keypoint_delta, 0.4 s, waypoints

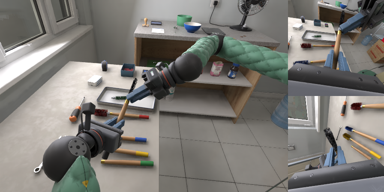R -27 329 435, -83 54 -9, 48 80 37, 11. L -68 378 365, 35 37 86, 92 0 -38, 16. Camera 577, 3 59 81, 100 -4 0

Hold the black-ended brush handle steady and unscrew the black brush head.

R505511505498490493483474488 L499501500486498507516498494
